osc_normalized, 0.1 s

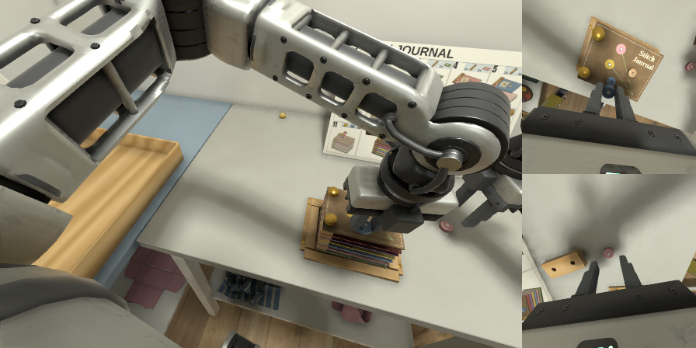R 519 -219 65, -1 0 -100, -93 -36 1, 38. L 365 -35 121, 16 6 -98, 33 -94 0, 22. Base. Head 25 46. Camera 113 34 439, 63 30 -72, 43 -90 0

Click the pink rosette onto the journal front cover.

[0.000, 0.000, 0.000, 0.000, 0.000, 0.000, 0.31, -0.002, -0.002, 0.000, 0.000, 0.000, 0.000, 0.99, 0.000, 0.000, 0.000, 0.000, 0.000]
